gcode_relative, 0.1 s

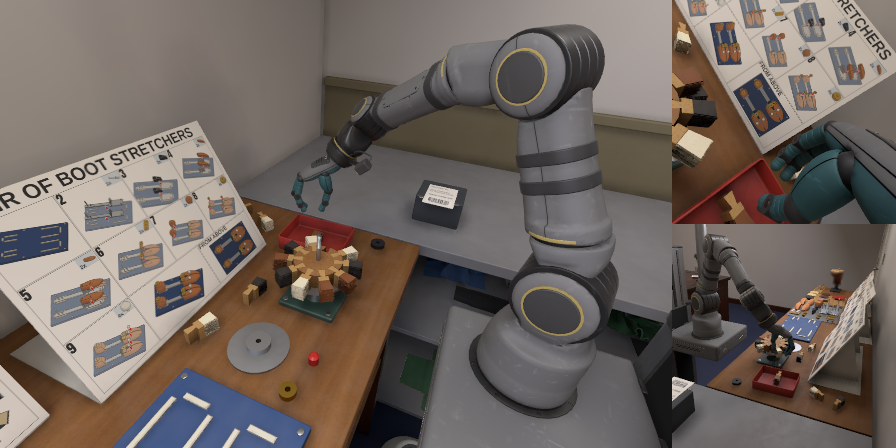R 487 -166 120, 0 -1 -100, 95 31 -1, 23, tips 12 21 105, 20 57 105, 5 57 105. Base. Camera 209 430 486, 30 -80 -53, -92 -38 6

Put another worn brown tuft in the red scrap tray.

G91 G1 X-1.0 Y15.3 Z9.4 A0.1 B-0.1 C9.2 S23.2
